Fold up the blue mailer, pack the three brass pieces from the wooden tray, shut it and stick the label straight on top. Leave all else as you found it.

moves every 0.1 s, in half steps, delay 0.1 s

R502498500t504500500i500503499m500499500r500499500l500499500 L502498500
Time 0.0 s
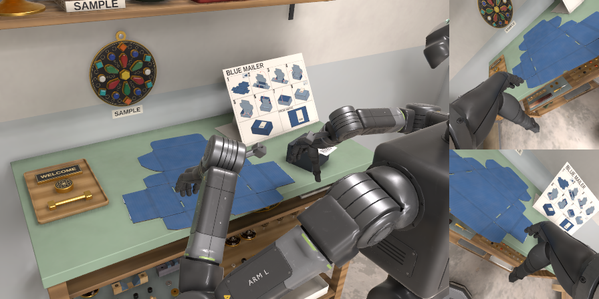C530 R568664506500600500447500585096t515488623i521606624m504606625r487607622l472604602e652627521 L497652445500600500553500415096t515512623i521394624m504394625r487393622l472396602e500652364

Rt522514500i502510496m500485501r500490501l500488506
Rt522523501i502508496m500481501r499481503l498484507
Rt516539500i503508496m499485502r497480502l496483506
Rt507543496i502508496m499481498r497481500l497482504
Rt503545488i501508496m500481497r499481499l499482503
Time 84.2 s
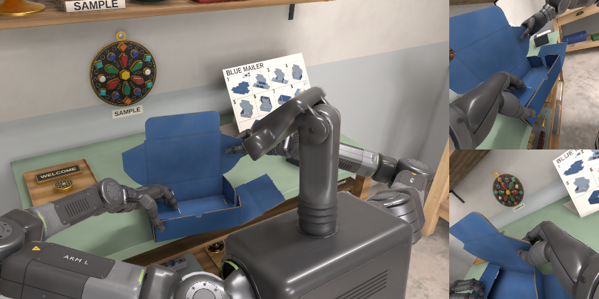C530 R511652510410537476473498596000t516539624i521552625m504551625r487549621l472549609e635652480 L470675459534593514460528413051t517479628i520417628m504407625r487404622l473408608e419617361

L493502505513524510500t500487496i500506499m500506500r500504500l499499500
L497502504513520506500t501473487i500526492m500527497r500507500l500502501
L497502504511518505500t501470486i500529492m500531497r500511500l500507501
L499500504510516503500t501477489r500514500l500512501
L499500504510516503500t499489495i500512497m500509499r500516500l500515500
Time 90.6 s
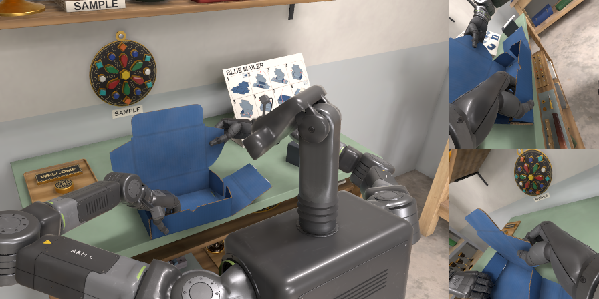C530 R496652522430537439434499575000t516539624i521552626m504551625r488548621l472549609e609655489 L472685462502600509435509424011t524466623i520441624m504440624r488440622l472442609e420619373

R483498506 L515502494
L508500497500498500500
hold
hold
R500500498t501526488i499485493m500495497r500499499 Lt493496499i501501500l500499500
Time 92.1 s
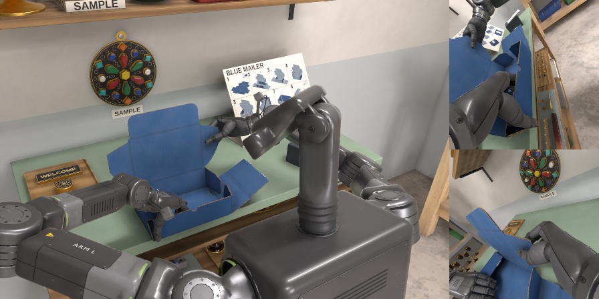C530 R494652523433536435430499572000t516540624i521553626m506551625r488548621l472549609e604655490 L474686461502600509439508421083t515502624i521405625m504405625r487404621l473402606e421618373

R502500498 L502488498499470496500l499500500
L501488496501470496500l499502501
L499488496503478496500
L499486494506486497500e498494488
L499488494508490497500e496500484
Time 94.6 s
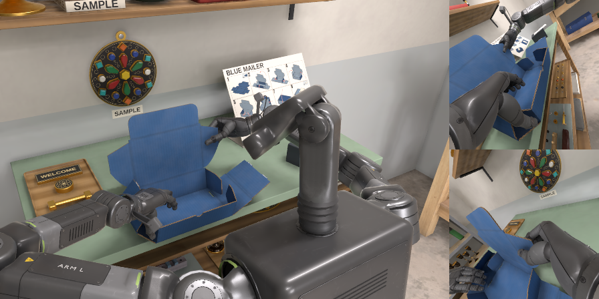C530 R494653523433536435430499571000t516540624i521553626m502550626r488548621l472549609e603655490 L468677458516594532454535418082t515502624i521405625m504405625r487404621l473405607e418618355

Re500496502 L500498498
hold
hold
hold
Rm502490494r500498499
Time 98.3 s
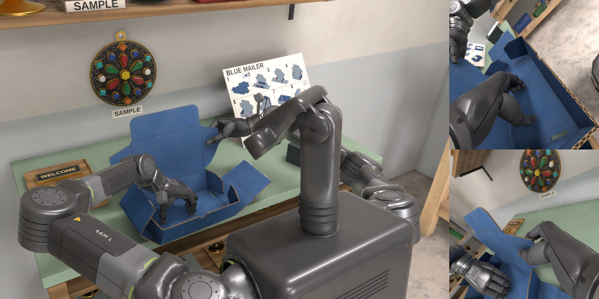C530 R495653523433537436430499572000t515540624i521552626m508550626r487548621l472549609e604655490 L476688477497600507416501446070t515496624i521413626m504411625r487410621l473408608e428623393

Li500495500
hold
Rm503490494
R500498500 Li500494499
Lt500498500
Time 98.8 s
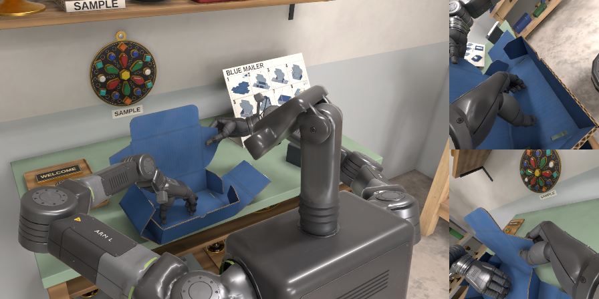C530 R495653523433537436430498572000t515540624i521552626m503550625r487548621l472549609e604655490 L476688477497600507416501446070t515496624i521413626m504411625r487410621l473408608e428623393

hold
Li500494500
Rt503534481i497477488m501490495 Li500493500
Rt501515494i499490496m500496498r500499500 L499526496
Rt499500500i499500500m499500500r500501500
Rt499499500i499501500m499501500l500501500 L499528496i500493501
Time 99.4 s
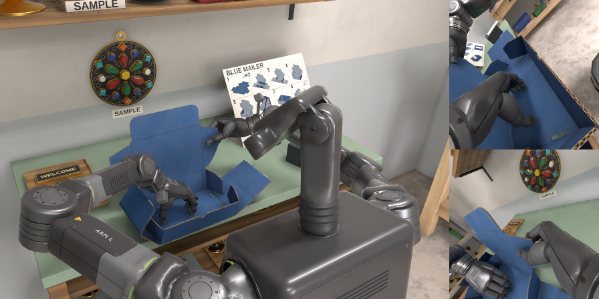C530 R495653523433537436430498572000t515538624i521553626m504551626r487548622l472549609e604655490 L476689477496600506416500446070t515496624i521412625m504410625r487410621l473408608e428623394

Rt500499500i500502500m500502500r500503500l500503500 Lt499498501
Rt500499499i500502499m500503499r500503500l500504500 Lt499497501i500492501
Rt500497500i500505500m500505500r500505500l500505500
Rt500490500i500512499m500512500r500510500l500515500 Lt500499500i501491499
Rt500486500i500515499m500515500r500515500l500517500 Lt500494500i500499499m500502500
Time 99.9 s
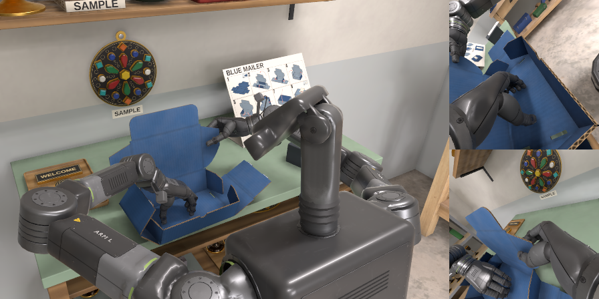C530 R494653523433537435430498571011t514533624i521560626m504558625r487555621l472557610e603655490 L476688477497600507416501446069t515495625i521412626m504410625r487410621l473408608e428624393

Rt501483500i500516500m500515500r500517500l500518500 Lt501485500i500504500m500504500
R500500500t500483500i500516500m500517500r500517500l500519500 L499528496t501478499i500509500m500506500
Rt500483500i500516500m500519500r500519500l499519500 Lt501483499i500507500m500503500
Rt500483500i500516500m500519500r500517501l501517498 Lt501491500i500505500m500499500
Rt500490500m500512500r500515500 Lt501498500i500503500
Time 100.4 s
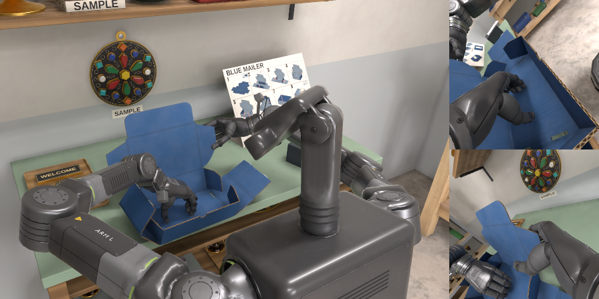C530 R495653523433537435430498571065t515506624i521587625m504586625r487584622l471589609e604655490 L477688477496600506416500446058t515487624i521413625m504415625r487410621l473408608e428623394

Ri500505500l501504498 Lt501501500i500501500m500497500
Rl500502499 Lt500503500
Lt500504500i500499500
R499500504496506497500 Lt500505500m500499500
R497500508489514491500
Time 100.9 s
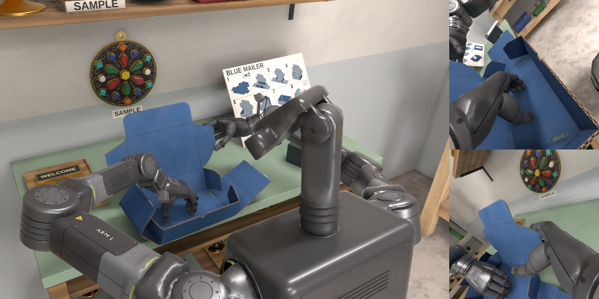C530 R495653523433537436431499572075t515502624i521592625m504592625r487592622l473590609e604654490 L477688477496600506416500446060t515488624i521414625m504412625r487410621l473408608e428623394

R496502515480524482500 Lt500505500i500498500
R495504521473530477500 Lt500506500
R495506525473532475500 Li500497501
R494508529477532479500
R496510531483530480500 L495528493m500499500
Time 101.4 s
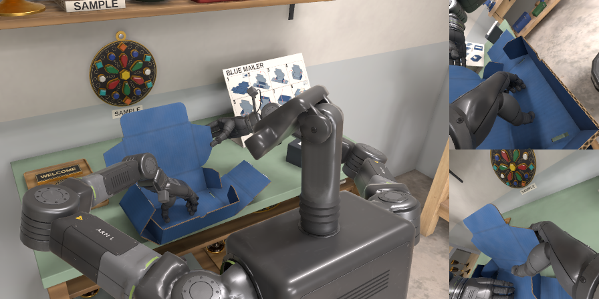C530 R493655529425537446452525584075t515502624i521592625m504592625r487592622l473590609e605647492 L477688477496600507416500446061t514489624i521414625m504412625r487410621l473408608e428623394

R496510535488530481500 L495530495
R503512536492526483500
R511512539494522487500
R521512540494518489500
R531508540497514490500e508484501
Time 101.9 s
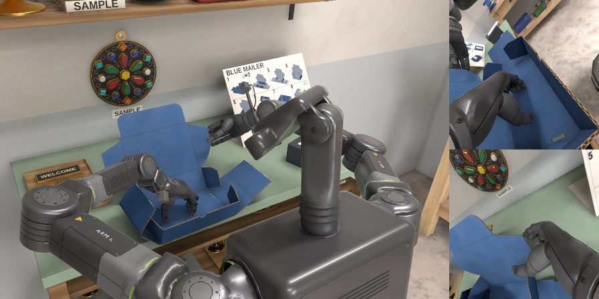C530 R495658539420544459474537589075t515502624i521592625m504592625r487592622l473590609e604641492 L477688477497600507416501446062t515489624i521414625m504411625r487410621l473408608e428623394

R547504532508504497500e528492496
R562500524521492503500
R559498504529478506500
R547498490535468508500
R535498477539462509500
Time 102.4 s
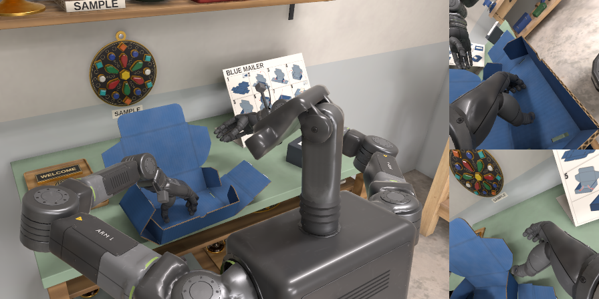C530 R508658543423549459465521591075t515502624i521592625m504592625r487592622l473590609e613643490 L477688477497600507416501446062t515490624i521415625m504411625r487410621l473408608e428623394

R531500474540458511500
R531500474540458511500
R531500474539458509500
R529500474539460509500
R529498472539458509500
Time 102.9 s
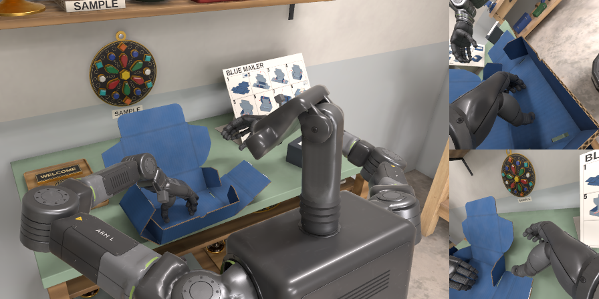C530 R517659536434558452435487575075t515502624i521592625m504592625r487592622l473590609e618651488 L477688477497600507416501446062t515490624i521415625m504411625r487410621l473408608e428623394

R529498472539458509500
R529498472539458509500
R531500472539458509500
R532500468539458509500e504502499
R537500461539458507500
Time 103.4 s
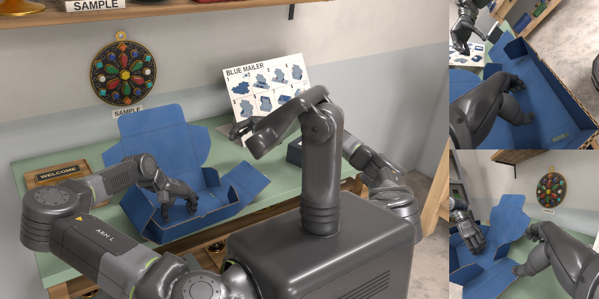C530 R524659530445569452417463542075t515502624i521592625m504592625r487592622l473590609e618654487 L477688477497600507416501446062t515490624i521415625m504411625r487410621l473408608e428623394

R544498450539460503500
R554498431531472494500
R561498411520486483500 L495530493
R564498399507502473500e607466452
R563498393496512468500e608448446
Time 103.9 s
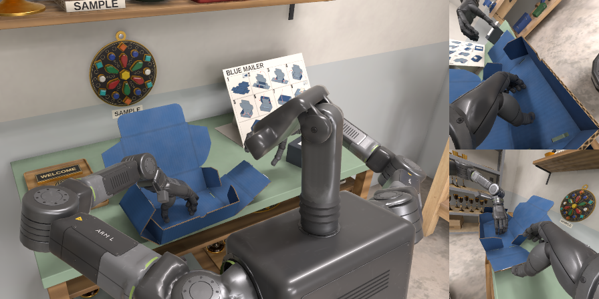C530 R540659511461583461408463512075t515502624i521592625m504592625r487592622l473590609e635651480 L477688477497600507416501446062t514490624i521415625m504411625r487410621l473408608e428623394

R561508395490520469500
R558522404488522471500
R551542415487524475500
R545560428485526480500
R535562443486524486500
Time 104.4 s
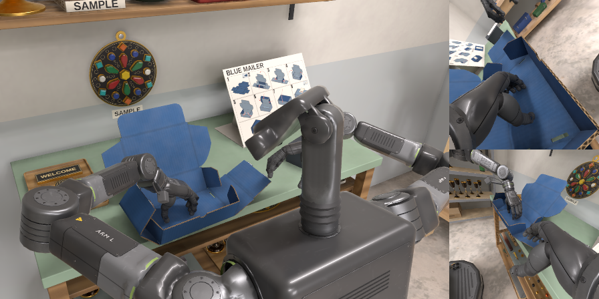C530 R554665490473587459406485530075t515502624i521592625m504592625r487592622l473590609e654639467 L477688477497600507416501446062t514490624i521415625m504411625r487410621l473408608e428624394

R527552458489520489500
R515530478493512493500
R505514491496504497500
R498502500
hold
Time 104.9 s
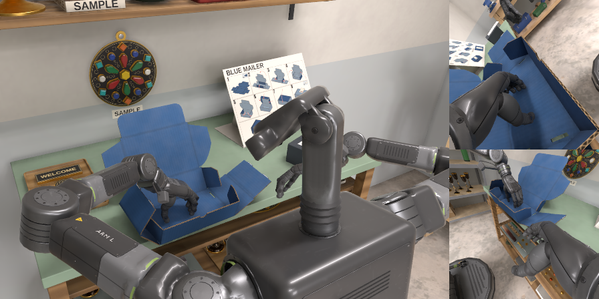C530 R559675482473586456409493542075t515502624i521592625m504592625r487592622l473590609e662631457 L477688477497600507416501446062t514490624i520414625m504411625r487410621l473408608e428624394

hold
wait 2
R494500503
R493502505
hold
hold
